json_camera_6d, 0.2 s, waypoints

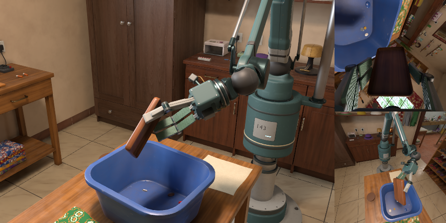R -39 41 1025, -90 44 2, -20 -37 -91, 119. Camera 760, 1 -91 -41
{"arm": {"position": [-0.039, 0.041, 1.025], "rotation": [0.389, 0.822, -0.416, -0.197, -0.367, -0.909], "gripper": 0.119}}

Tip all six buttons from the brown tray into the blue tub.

{"arm": {"position": [-0.025, 0.049, 1.028], "rotation": [0.357, 0.873, -0.333, -0.059, -0.335, -0.940], "gripper": 0.110}}
